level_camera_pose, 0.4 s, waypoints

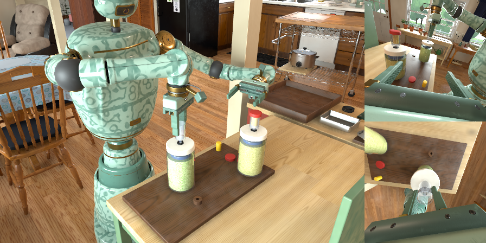R -18 460 814, 0 100 0, -47 0 -88, 33. L 231 486 1091, -63 21 -75, -77 0 64, 110. Base. Camera 701, -1 47 88, 100 2 0
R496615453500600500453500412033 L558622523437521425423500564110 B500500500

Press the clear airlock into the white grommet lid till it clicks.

R496616453500600501453501412000 L558622523437520425423500564110
